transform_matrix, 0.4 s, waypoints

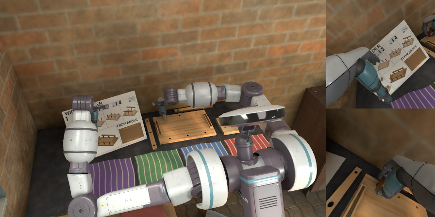R 796 207 55, 0 1 -100, 100 0 0, 29, tips 22 34 153, 30 82 155, 6 83 154. L 594 613 247, 0 0 -100, -100 0 0, 119, tips 21 14 152, 30 -130 154, 6 -130 154. Base. Camera -582 509 1261, 76 -17 -63, -22 -97 -1
right matrix: 0.000 1.000 -0.003 0.796 1.000 0.000 0.007 0.207 0.007 -0.003 -1.000 0.055; gripper: 0.029; thumb: 0.022 0.034 0.153; index: 0.030 0.082 0.155; middle: 0.006 0.083 0.154
left matrix: 0.000 -1.000 0.000 0.594 -1.000 0.000 0.000 0.613 0.000 0.000 -1.000 0.247; gripper: 0.119; thumb: 0.021 0.014 0.152; index: 0.030 -0.130 0.154; middle: 0.006 -0.130 0.154
base: 0.000 0.000 0.000

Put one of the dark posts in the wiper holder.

right matrix: 0.000 1.000 -0.004 0.796 1.000 0.000 0.006 0.208 0.006 -0.004 -1.000 0.091; thumb: 0.021 0.034 0.153; middle: 0.006 0.083 0.155
left matrix: 0.000 -1.000 0.000 0.593 -1.000 0.000 0.000 0.614 0.000 0.000 -1.000 0.247
